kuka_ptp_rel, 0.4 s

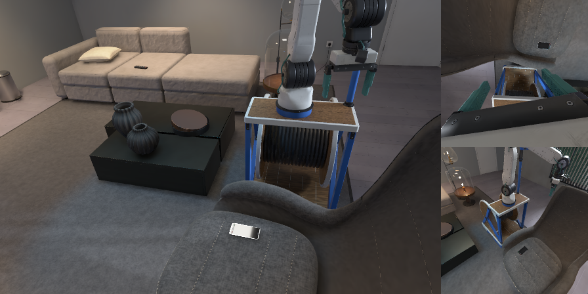R joints -18 0 109 0 71 1, 670 113 1133, 0 0 -100, 29 -96 0, 110. Camera 1518 -34 1491, -79 -24 -57, -25 97 -5

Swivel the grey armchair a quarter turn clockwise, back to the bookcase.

PTP_REL {A1 6.11, A2 5.76, A3 4.32, A4 0.00, A5 -10.06, A6 -15.14}
